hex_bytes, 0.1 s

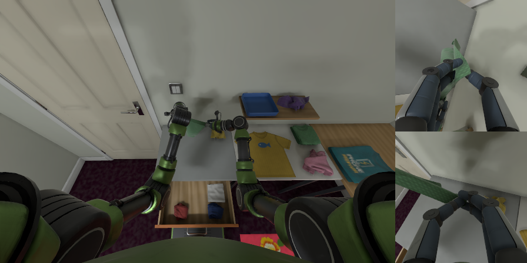R 73 683 542, -40 64 66, 89 11 43, 0, tips 0 -1 143, 12 3 146, -12 4 146. L -103 623 540, -8 91 40, -18 -40 90, 0, tips 0 2 145, 12 -5 147, -12 -5 147. Base. Head 0 55. Camera 1757, 0 82 57, 100 0 0

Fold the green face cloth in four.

83881E822800800800FFF8008008008008008008008008007F8841812800800800FFF800800800800800800800800800800800800800800
